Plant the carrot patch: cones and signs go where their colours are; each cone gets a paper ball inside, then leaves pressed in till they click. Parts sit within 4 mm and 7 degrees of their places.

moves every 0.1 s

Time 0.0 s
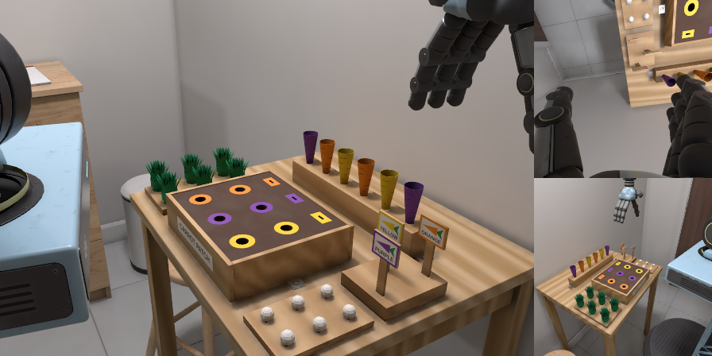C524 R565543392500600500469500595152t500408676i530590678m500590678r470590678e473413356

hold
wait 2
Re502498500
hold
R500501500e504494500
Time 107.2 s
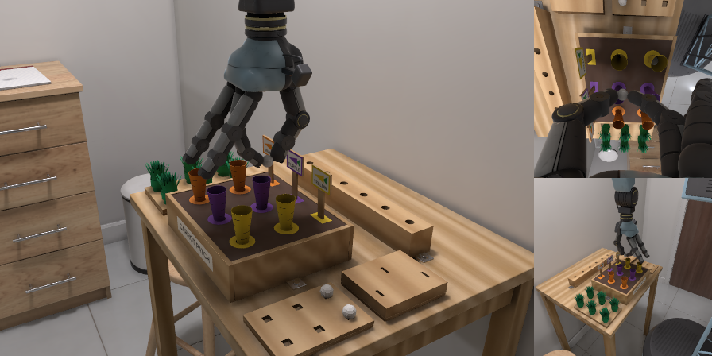C524 R500572434501600500412500452014t500480676i530614666m500517678r470615666e467395463

R493511526501498500500
R497507514
R499503506e498503502
Re499501501
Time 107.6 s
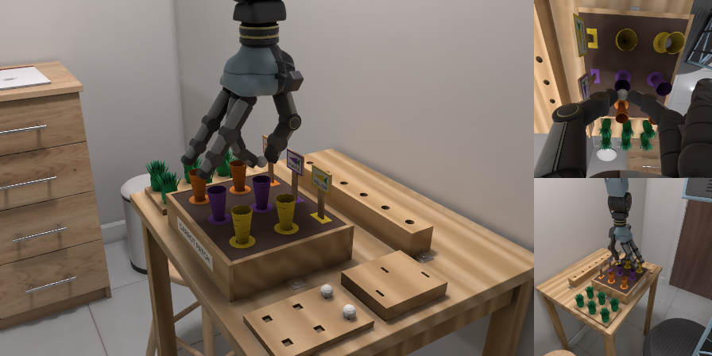C524 R498575442501600500413501450014t500480676i530614666m500517678r470615666e466397464

hold
hold
R500507500
R500514500500500501500
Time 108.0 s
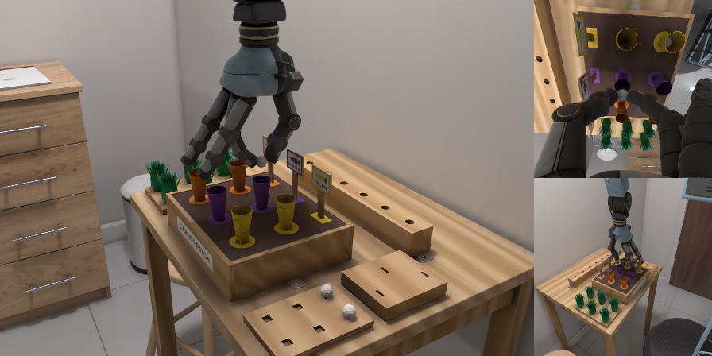C524 R498576442501600500413501450014t500480676i530614666m500517678r470615666e465398465

R500515500
R500511500t500502499i500502498m500496499r500501499
R500506499t500501500i500501499m500499500
Rt500499500i500501500m500501500r500501500
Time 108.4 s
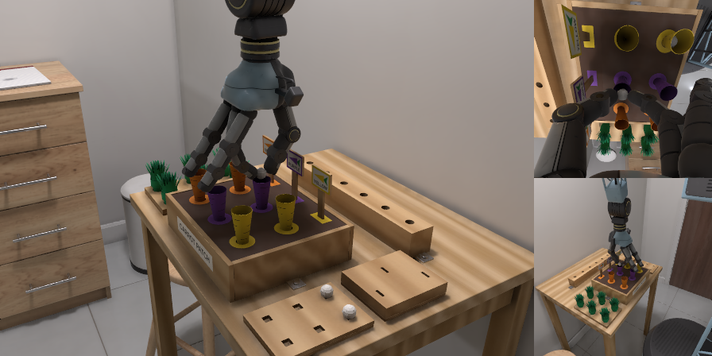C524 R498580442500600500413500450014t500480676i530612668m500517678r470613667e467403467

hold
Rt500499500m500501500
Rt500498500i500501499m500501500r500501499
R500500500t500497500i500501500m500503500r500499501
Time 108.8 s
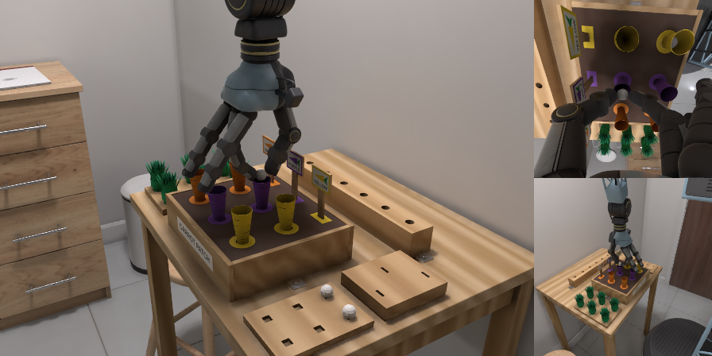C524 R498581442500600500413500450017t500479676i530613666m500519678r470615665e466404467

Ri500501499
Ri500506496m500503500r500505496
Rt500498500i500508494m500502500r500508494
Rt500498500i500509493m500503500r500509493
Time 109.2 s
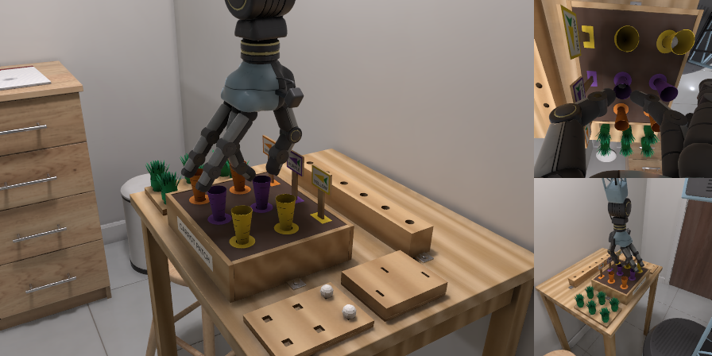C524 R498581442500600500413500450023t500476676i530618663m500522678r470618663e467404467

Ri500506495m500502500r500506494
Ri500503497r500503497
Rt500499500i500502498
Rr500502498
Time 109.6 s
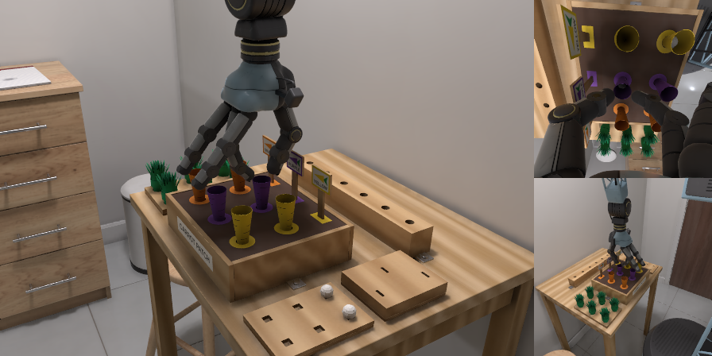C524 R498581442500600500413500450026t500474676i530622659m500524678r470623658e467404467

Ri500504497
hold
Ri500502498
R500499499i500501499
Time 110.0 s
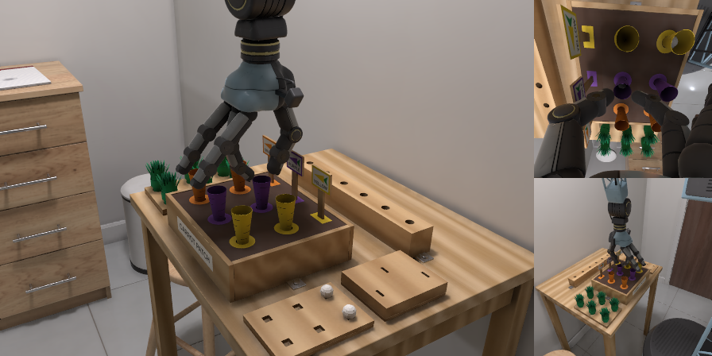C524 R498581442500600500413500450026t500474676i530625657m500524678r470624657e466404467

R502492496
R505485491
R512485478e505491494
R519491465e511502496
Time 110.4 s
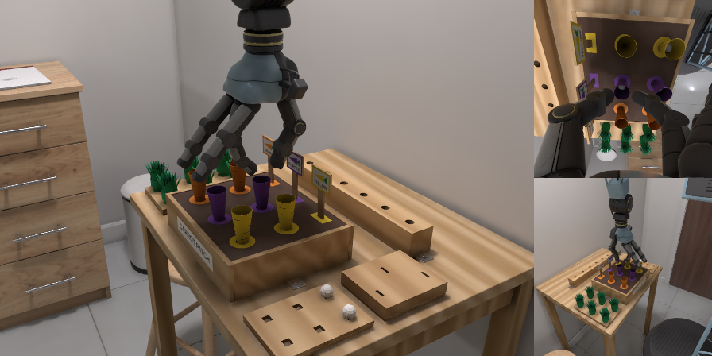C524 R500576438500600500413500450026t500474676i530625657m500524678r470624657e468400465

R524500456e520513497
R526506453
R526511452
R525513453
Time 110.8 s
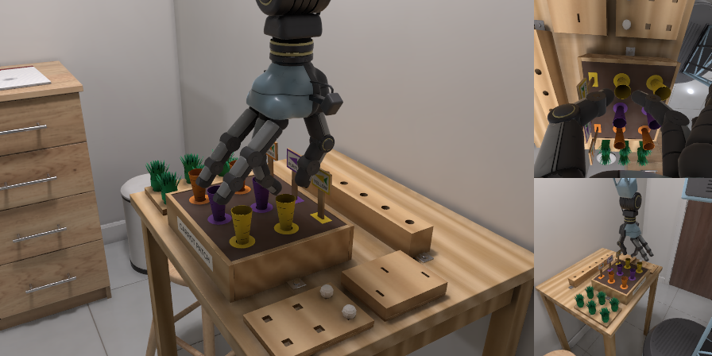C524 R510578420500600500413500450026t500474676i530625657m500524678r470624657e478407463

R524516454
R525518454
R524521455
R524523457e531539491
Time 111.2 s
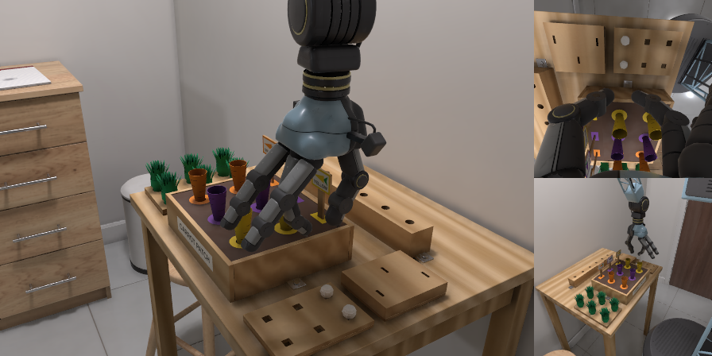C524 R520585402499600500413500450026t500474676i530625657m500524678r470624657e492421460

R521525461e528541490
R519525466e525539489
R512522475e519531490
R508517485e511520495
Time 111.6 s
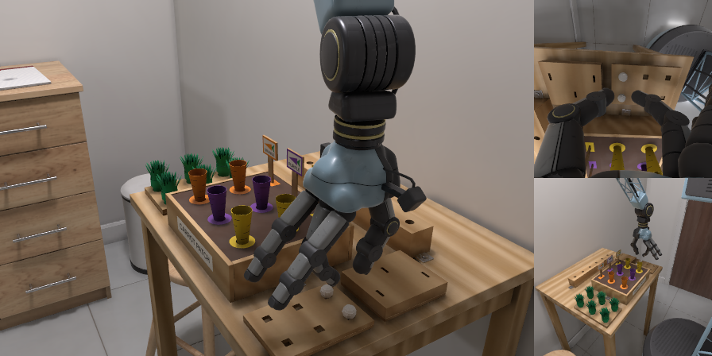C524 R528595388499600500413500450027t500474676i530625657m500524678r470624657e503436455

R503509494e505509498
hold
hold
hold
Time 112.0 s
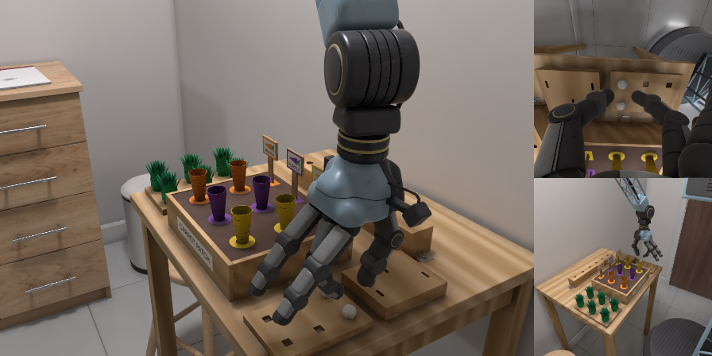C524 R529597386500600500413500450027t500474676i530625657m500524678r470624657e504438454

R500507500
R500515499
R500521499
R500520500t500501500m500499500
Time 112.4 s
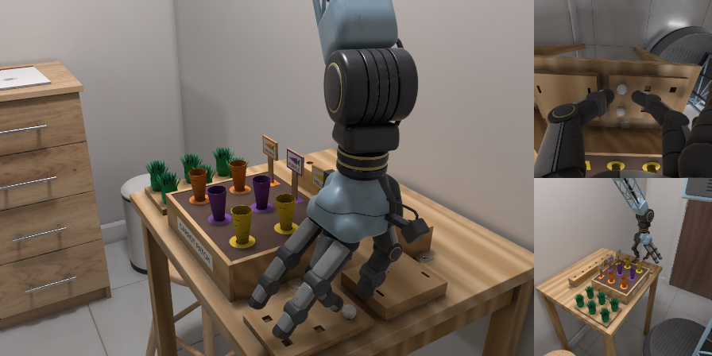C524 R529603386500600500413500450026t500474676i530625657m500524678r470624657e505443454

R500515500500500499500
R500510499t500502500m500498500
R500506500t500505500m500495500
R500503500t500505500m500494500
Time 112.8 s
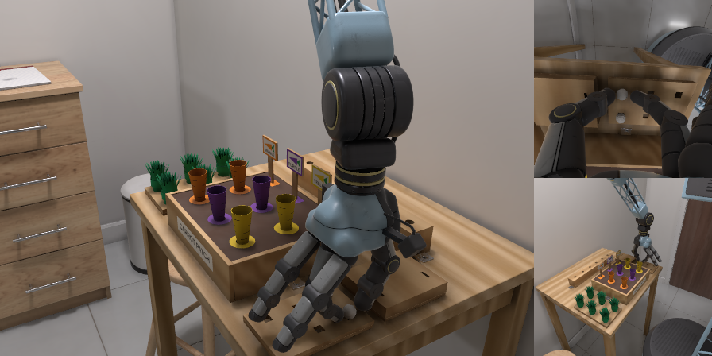C524 R529607386500600500413500450021t500477676i530625657m500521678r470624657e505448454

Rt500505500m500494500
Rt500505500m500494500
Rt500501499m500498499
Rt500503499i500496503m500495498r500497503
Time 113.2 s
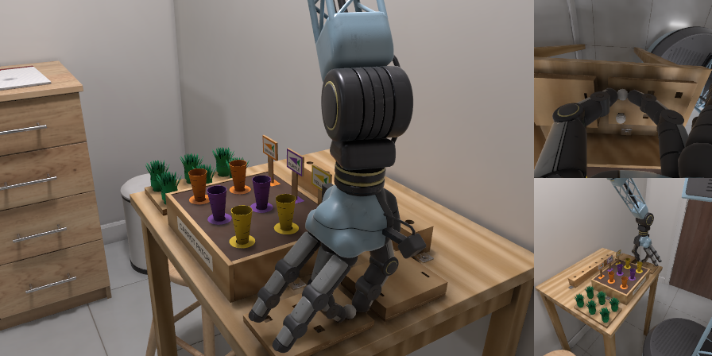C524 R529607386500600500413501450015t500479676i530625657m500518679r470624657e505448454

Ri500493506r500495504
Rt500504499i500493506m500494498r500494505
Ri500493505r500493506
R500495500i500493505
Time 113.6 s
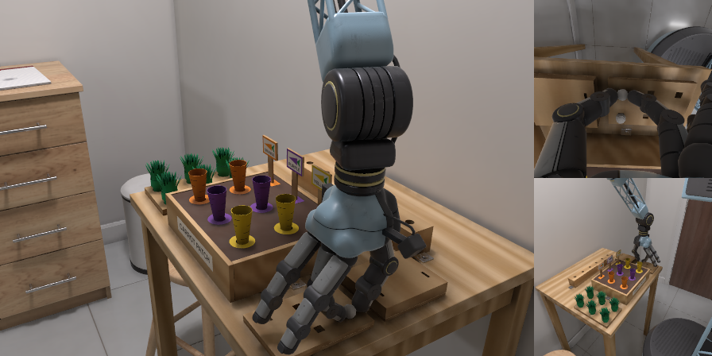C524 R529607386500600500413500450014t500480676i530616664m500517678r470618662e505448454

R500485500i500494504r500494505
R498471505i500496503r500494504
R494459512
R488455522
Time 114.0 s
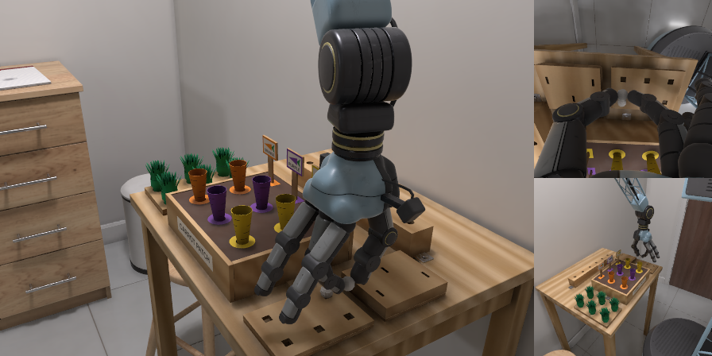C524 R527595389501600500413501450014t500480676i530611667m500517678r470611667e502438455

R483458531
R479465538
R476470543
R475475545e461459512
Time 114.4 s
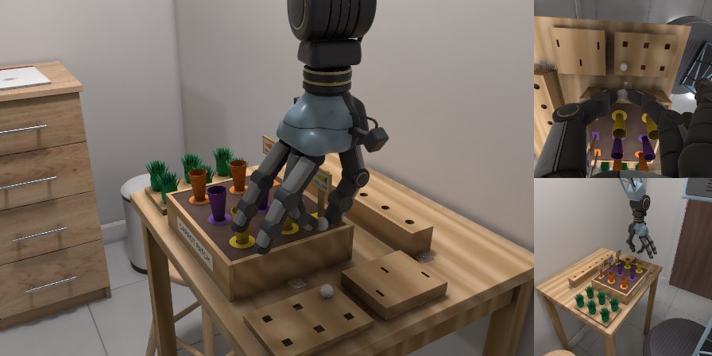C524 R519581405501600500413501450014t500480676i530611667m500517678r470611667e490418460

R475479547e461463510
R474484548e464467507
R473486549e467468504
R473489550500500501500e470471502
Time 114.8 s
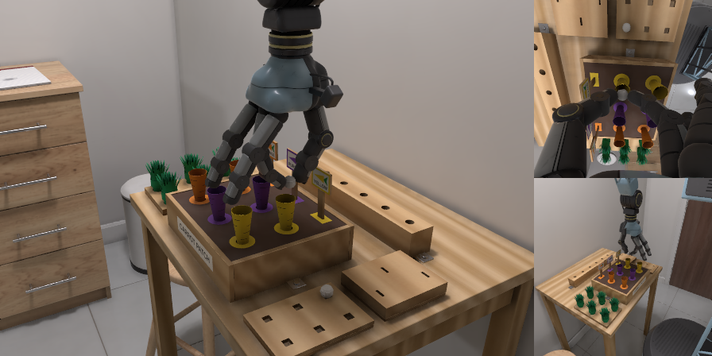C524 R508574424501600500413501450014t500480676i530611667m500517678r470611667e475404464

R473491550
R473495550
R472497550
R473499549
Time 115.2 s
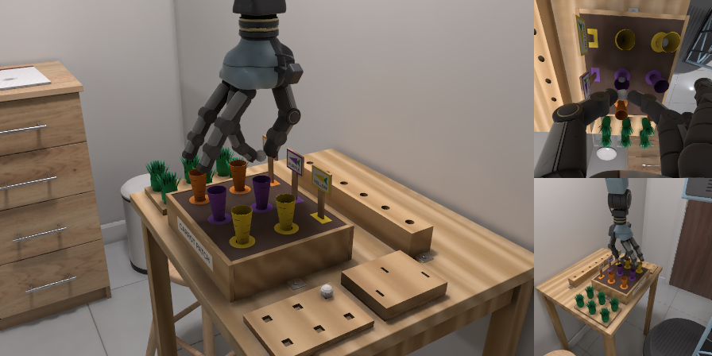C524 R497572444500600500413500450014t500480676i530611667m500517678r470611667e465395464

R474502547
R478506540e490499503
R484508529e492504505
R491507516
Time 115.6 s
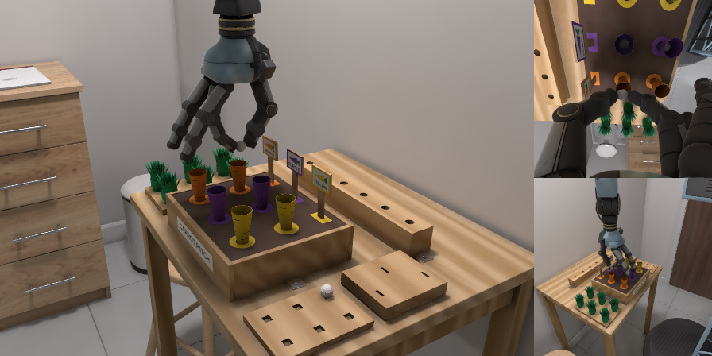C524 R489575459500600500413500450014t500480676i530611667m500517678r470611667e460394464

R497503506
hold
hold
R500500500
R500501500
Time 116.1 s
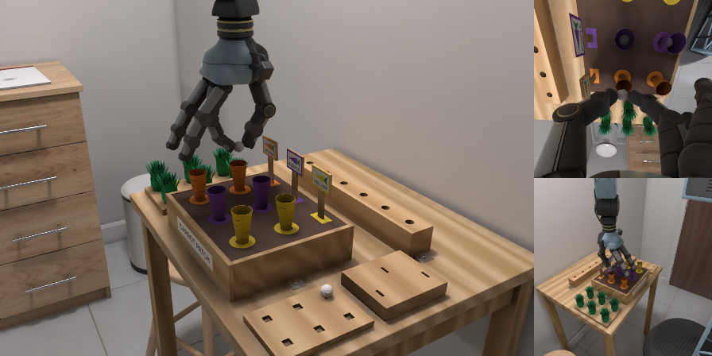C524 R488575460500600500413500450014t500480676i530611667m500517678r470611667e460394465

R499507500
R498513499
R498514499
R500511499t500503499m500496499r500499500
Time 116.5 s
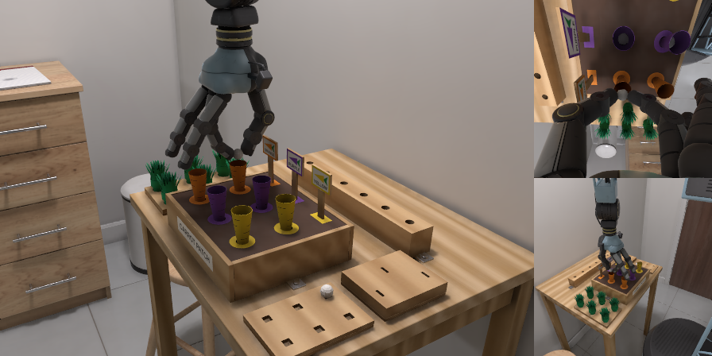C524 R488579460500600500413500450014t500480676i530611667m500517678r470611667e459399467

R501506499t500501500m500499500r500499500
R500503499t500499500m500501500r500501500
R500501500r500501500
Rt500499500m500501500
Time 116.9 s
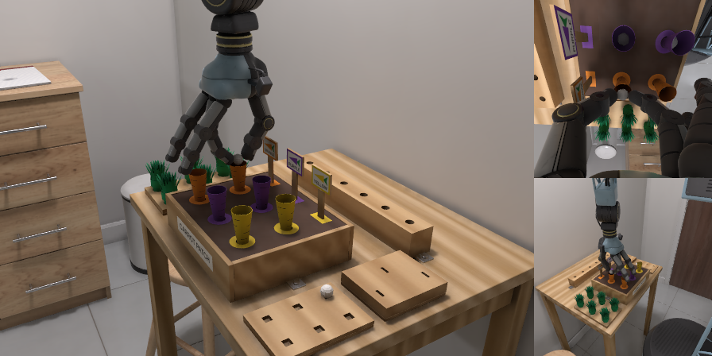C524 R488581460500600500413500450016t500479676i530611667m500519679r470612667e459400468

Rt500498500
Rt500497500m500503500
Rt500496500
Rt500498500i500506496m500503500r500505496
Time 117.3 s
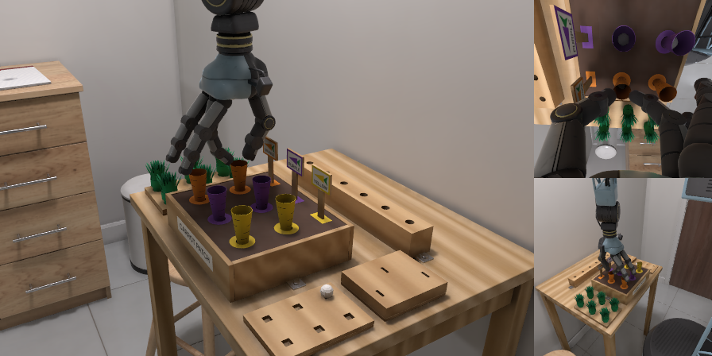C524 R488581460500600500413500450021t500476676i530611667m500520679r470611667e459401468

Ri500509493r500509493
Rt500498500i500510492m500503500r500511492
Ri500508493m500502499r500509493
Ri500506495
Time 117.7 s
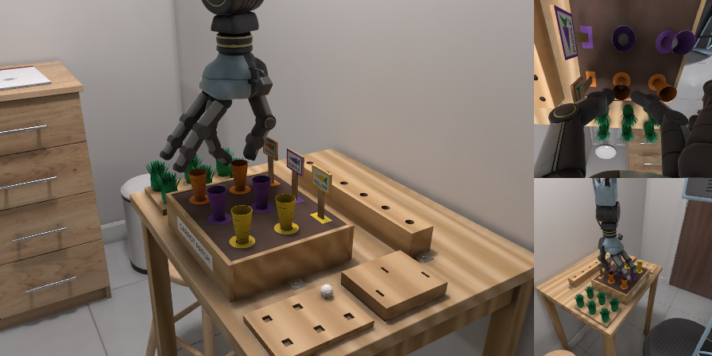C524 R488581460500600500413500450025t500474676i530621660m500523679r470623659e459401468

Rr500502498
Rr500503497
Rr500505496
hold
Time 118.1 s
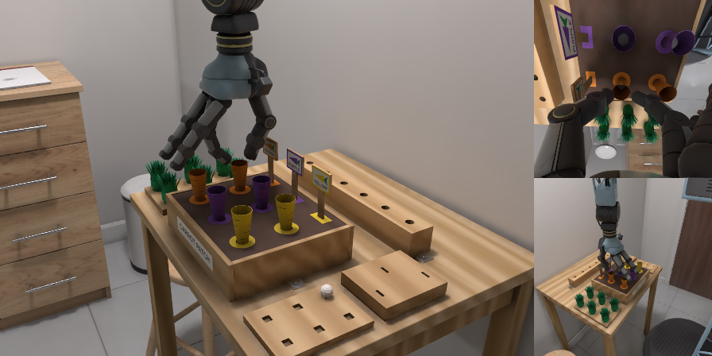C524 R488581460500600500413500450027t500474676i530624657m500524678r470623658e459401468

Rr500503497
hold
hold
R502491497
R504483492
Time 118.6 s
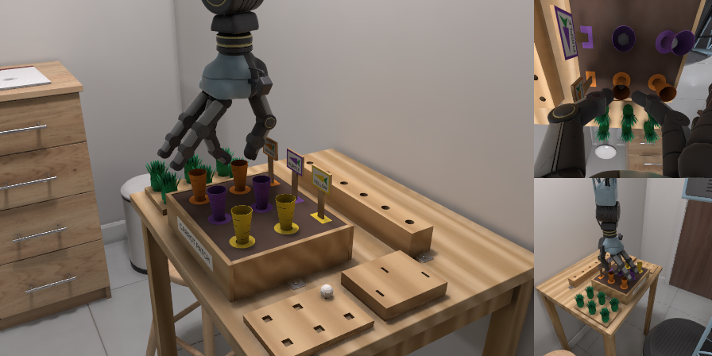C524 R488580459500600500413500450027t500474676i530624657m500524678r470625657e459400468

R512480478
R519484465
R524491456
R526496454
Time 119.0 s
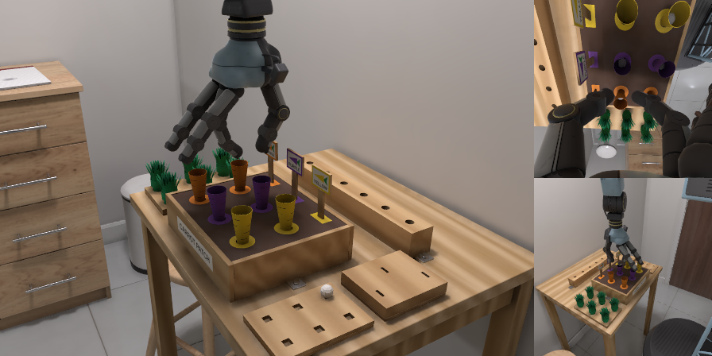C524 R495573448500600500413500450027t500474676i530624657m500524678r470625657e463395464

R526501452
R526505452e519520502
R527509452e521525503
R526511453
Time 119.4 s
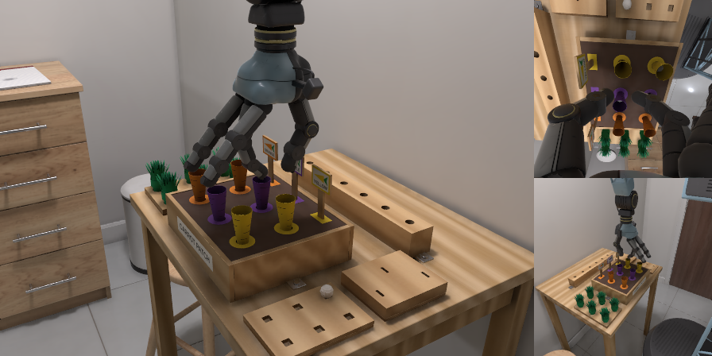C524 R505575428500600500413500450027t500474676i530624657m500524678r470625657e471402464

R525514453
R525518454
R524523456
R522527460
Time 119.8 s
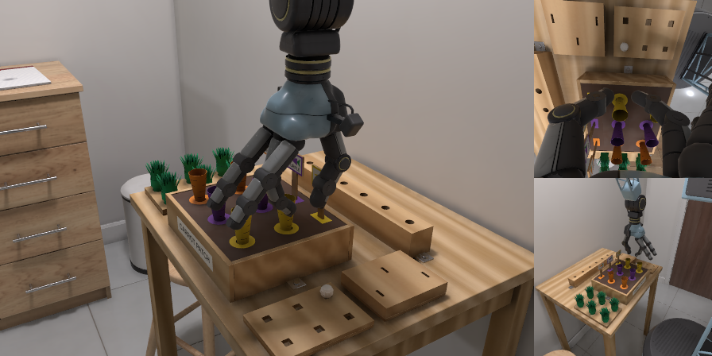C524 R515582410500600500413500450027t500474676i530624657m500524678r470625657e484416463

R519531465
R515533472
R510528482
R505520491
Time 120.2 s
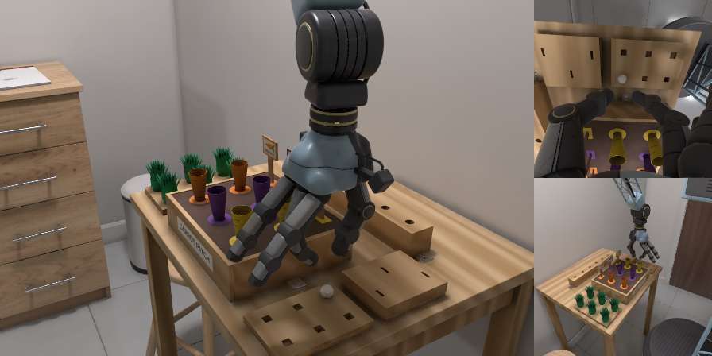C524 R522595398499600500413500450027t500474676i530624657m500524678r470625657e495432460

R502510497
hold
R500500500
hold
hold
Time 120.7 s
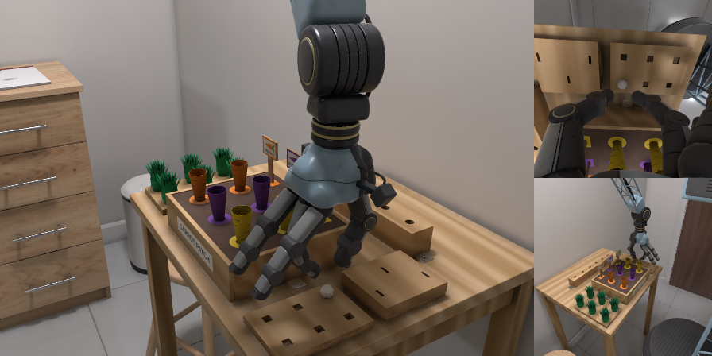C524 R522597398500600500413500450027t500474676i530624657m500524678r470625657e495435460

R500507500e498508503
R500514499e498518503
R500520499e500522502
R500520500t500502499m500499500e501520501
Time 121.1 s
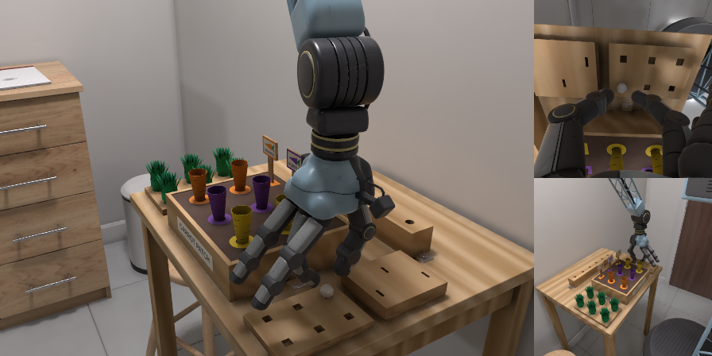C524 R522602398500600500413500450027t500474676i530624657m500524678r470625657e495441461

R500515500t500504499i500499501m500497499r500498501e502513500
R500510500i500495505m500496499r500494506
R500506499t500503500i500501500m500498500r500501500
R500503499t500504500i500501499m500497501
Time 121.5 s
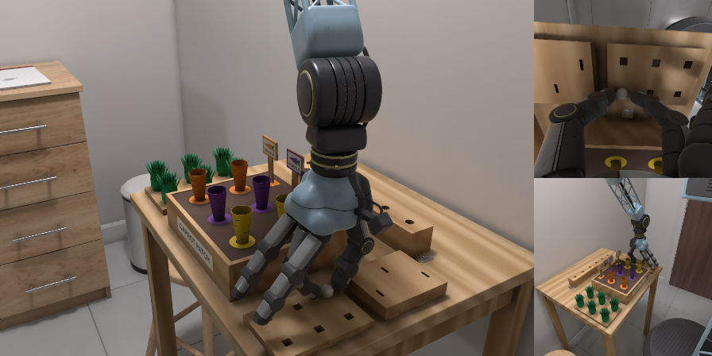C524 R522607398500600500413500450021t500477676i530623659m500521677r470622659e496445461

R500501500t500504500m500497501
Rt500504500m500496500
Rt500499500m500495500r500501499
Rm500495500
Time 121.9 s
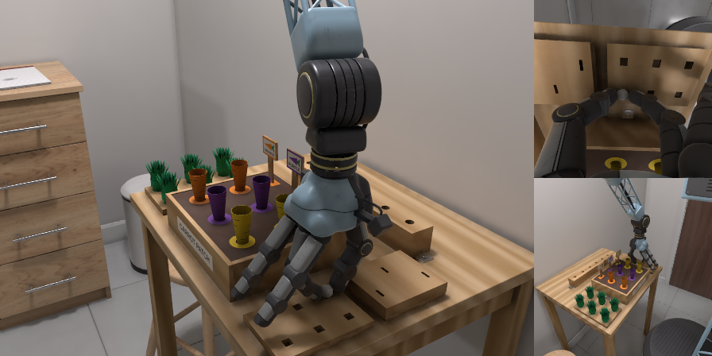C524 R522607398500600500413500450015t500479676i530621660m500518678r470624658e496446461

Rt500502499m500498499
Rt500505499i500501499m500498499r500499501
Ri500499501r500497503
R500495500i500498502m500497499r500495504
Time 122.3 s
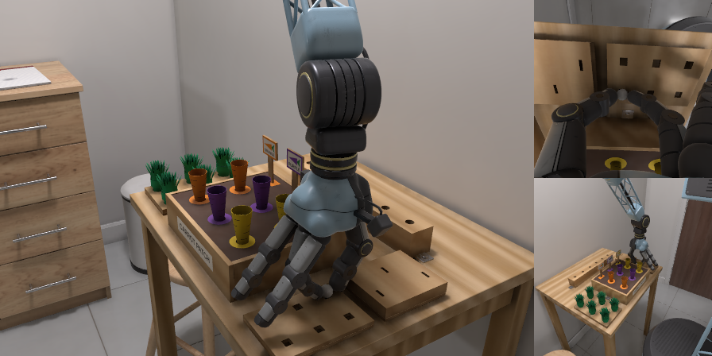C524 R522607398500600500413500450014t500480676i530620662m500517678r470622659e496446461

R500486500i500498501
R499473503i500498501m500496498r500497503
R497461506i500499501r500496503
R494455513i500495504
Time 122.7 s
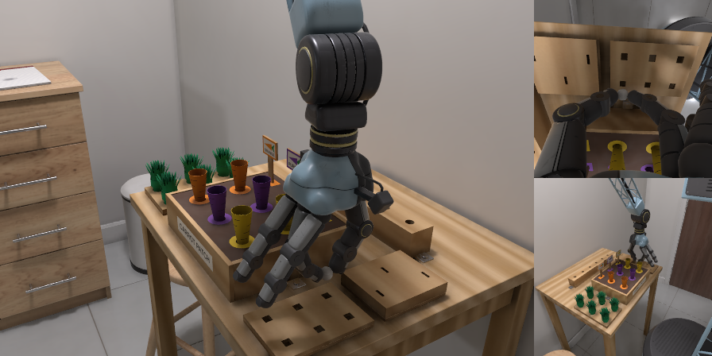C524 R522598399500600500413500450014t500480676i530617663m500517678r470618663e494436461

R490454520r500499501
R486458527i500498501
R483463534
R480470537i500500499e467456504
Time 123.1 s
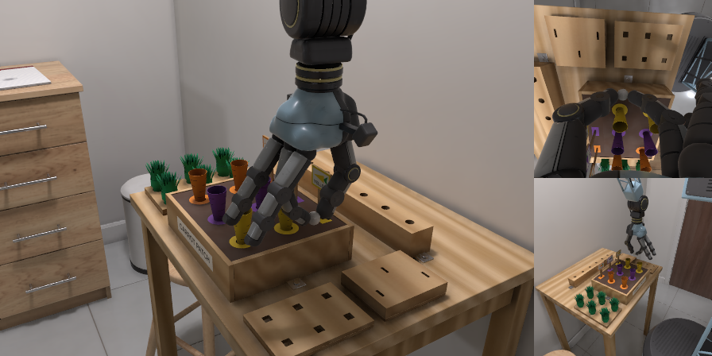C524 R516581409500600500413500450014t500480676i530614666m500517678r470616665e485414462

R480478540i500497502
R482487535
R487496527
R492501515
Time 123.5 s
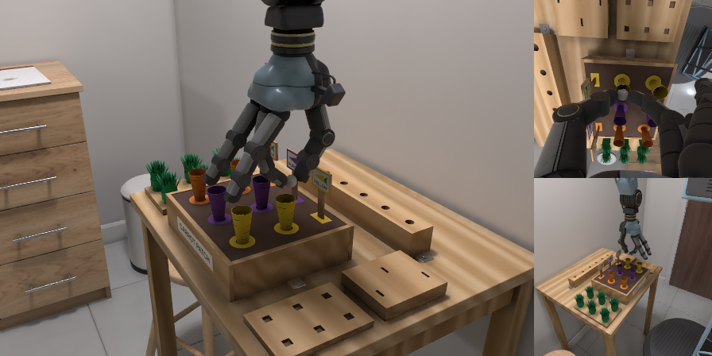C524 R509574423500600500413500450014t500480676i530611667m500517678r470616664e474403464

R497502506
hold
hold
R500500500
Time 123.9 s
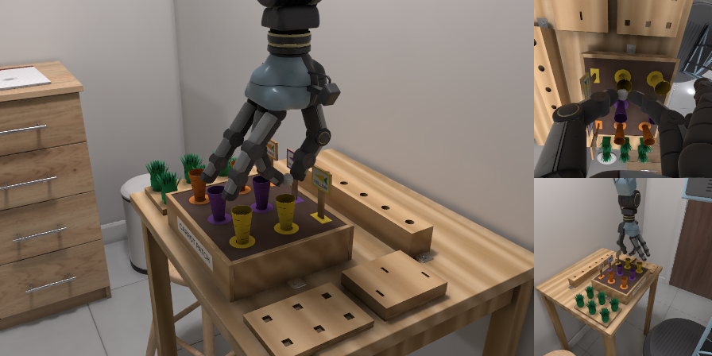C524 R509575424500600500413500450014t500480676i530611668m500517678r470616664e473403464

R500501500
R499507499
R498513499
R499515499
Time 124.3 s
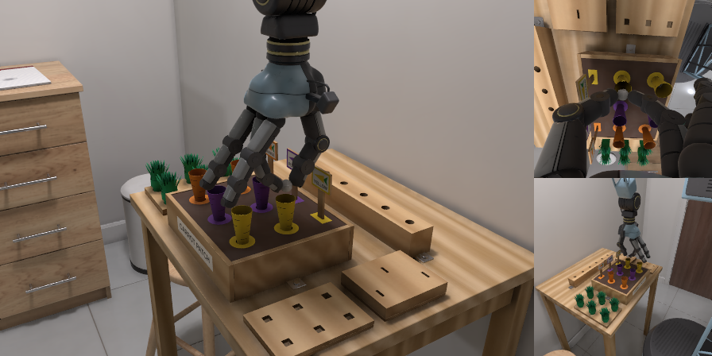C524 R508578424500600500413500450014t500480676i530611668m500517678r470616664e474406465

R500511500t500502499m500497499
R500507499t500501500m500499500
R500503500t500499500m500501500
hold
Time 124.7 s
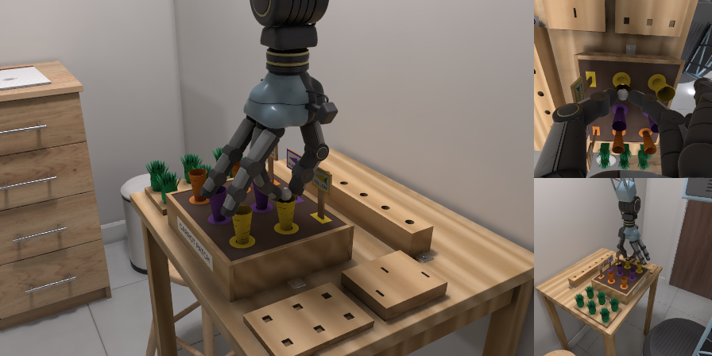C524 R508581424500600500413500450016t500480676i530611668m500519678r470616664e474410466

R500500500t500499500m500501500
Rt500498500m500501500
Rt500497500m500503500
Rt500497500i500501499
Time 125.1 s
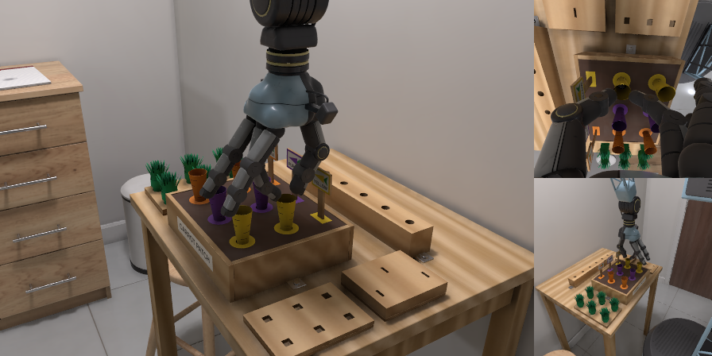C524 R508581424500600500413500450019t500478676i530611668m500520678r470616664e474410466

Ri500507495r500504496
Rt500498500i500510492m500502500r500506495
Rt500498500i500511492m500502500
Rt500498500i500508494m500502500r500508493
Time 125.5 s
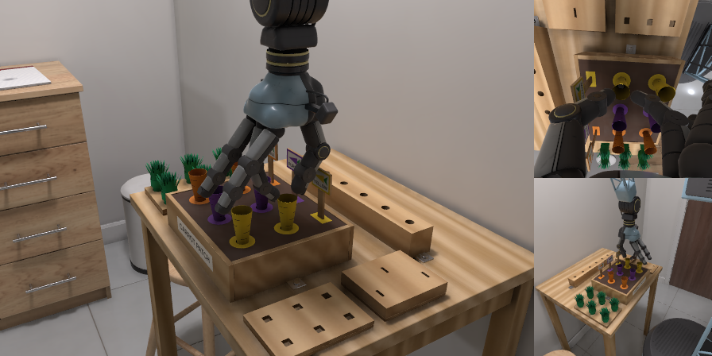C524 R508581424500600500413500450024t500475676i530621660m500523678r470621661e474410466

Ri500505496
Rr500503497
Rr500503497
Ri500502498
Ri500502498r500504496
hold
R500499500
R498493502
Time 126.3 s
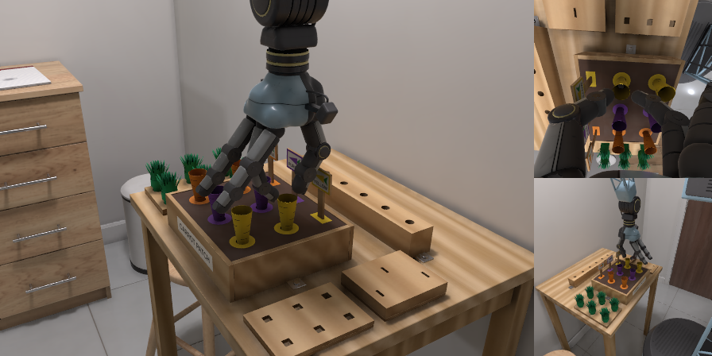C524 R508581424500600500413500450026t500474676i530623659m500524678r470622659e474410466

R494486506500499500500t500499500i500503497m500501500
R484483516500497500500t500496500m500504500
R473486527500494500500t500492500m500508500
R464491535500491500500t500489500m500510500
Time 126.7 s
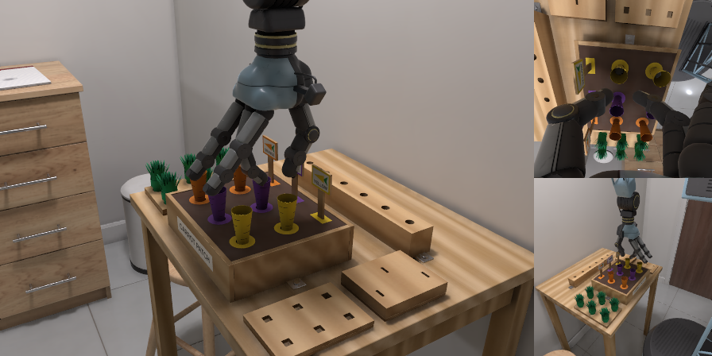C524 R502575430500600500415500447032t500471676i530622659m500527678r470622659e467402466

R460496538499489500500t500488500m500512500e456489510
R460500538500488500500t500488500m500512500
R460503538500487500500t500491500
R461505538500487500500
